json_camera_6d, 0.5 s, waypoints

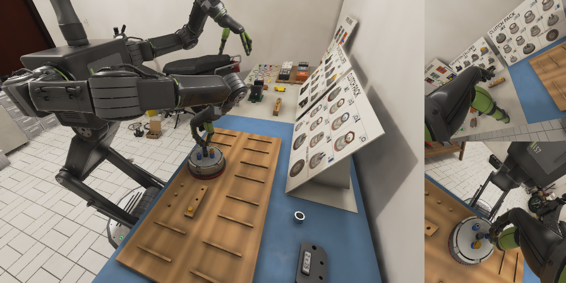R -29 2 667, 8 80 59, -94 -14 31, 3, tips 16 36 124, 24 54 125, 5 56 125, -10 43 56, -22 41 51. L 92 -374 800, 6 80 60, -97 -9 23, 96, tips 15 12 123, 21 -106 124, 4 -106 125, -13 -107 122, -28 -104 102. Base. Camera 505, -7 -80 -60
{"right": {"position": [-0.029, 0.002, 0.667], "rotation": [-0.335, 0.581, -0.741, -0.939, -0.142, 0.313], "gripper": 0.003, "thumb": [0.016, 0.036, 0.124], "index": [0.024, 0.054, 0.125], "middle": [0.005, 0.056, 0.125], "ring": [-0.010, 0.043, 0.056], "little": [-0.022, 0.041, 0.051]}, "left": {"position": [0.092, -0.374, 0.800], "rotation": [-0.238, 0.596, -0.767, -0.969, -0.093, 0.228], "gripper": 0.096, "thumb": [0.015, 0.012, 0.123], "index": [0.021, -0.106, 0.124], "middle": [0.004, -0.106, 0.125], "ring": [-0.013, -0.107, 0.122], "little": [-0.028, -0.104, 0.102]}, "base": [0.000, 0.000, 0.000]}

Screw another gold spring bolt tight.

{"right": {"position": [-0.031, 0.005, 0.666], "rotation": [-0.995, 0.103, -0.005, -0.065, -0.586, 0.808], "gripper": 0.000, "thumb": [0.017, 0.052, 0.118], "index": [0.022, 0.048, 0.122], "middle": [0.006, 0.049, 0.122], "ring": [-0.010, 0.044, 0.055], "little": [-0.021, 0.041, 0.051]}, "left": {"position": [0.091, -0.374, 0.800], "rotation": [-0.238, 0.597, -0.766, -0.969, -0.093, 0.229], "gripper": 0.096, "thumb": [0.015, 0.012, 0.123], "index": [0.021, -0.106, 0.124], "middle": [0.004, -0.106, 0.125], "ring": [-0.013, -0.107, 0.122], "little": [-0.028, -0.104, 0.102]}, "base": [0.000, 0.000, 0.000]}
